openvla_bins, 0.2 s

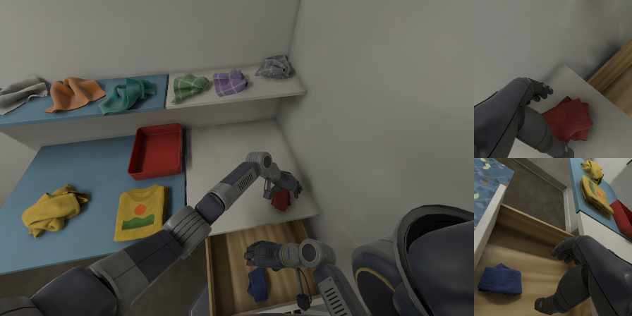R 89 368 622, 0 61 79, -99 -13 11, 79, tips 15 0 124, 21 93 125, 4 94 125, -12 94 122, -28 95 107. L 190 152 744, 2 61 79, -100 -1 4, 96, tips 15 10 123, 21 -104 125, 4 -104 126, -13 -105 121, -27 -100 105. Base. Head -10 52. Camera 1490, 0 -61 -79

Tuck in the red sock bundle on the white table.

128 128 128 128 128 128 209 128 128 128 128 128 128 128 128 128 128 128 128 128 128 128 128 133 135 128 128 128 255 128 128 128 128 128 128 128 128 128 128 128 128 128 128 128 128 128 128 128 128
